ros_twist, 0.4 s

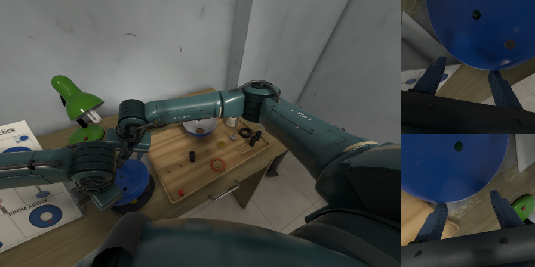R 478 82 94, 27 35 -90, 11 92 39, 64. L 366 160 91, 25 37 -90, -82 -42 -40, 64. Base. Head -22 45. Camera 105 -30 502, 66 -26 -71, -37 -93 0

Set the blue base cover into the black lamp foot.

right_twist: {linear: {x: -0.005, y: -0.002, z: -0.043}, angular: {x: 0.05, y: 0.01, z: -0.04}}
right_gripper: {position: 0.064}
left_twist: {linear: {x: 0.006, y: -0.004, z: -0.041}, angular: {x: 0.05, y: 0.00, z: -0.04}}
left_gripper: {position: 0.064}
cmd_vel: {linear: {x: 0.000, y: 0.000}, angular: {z: 0.000}}
head: {pan: 0.00, tilt: 0.00}
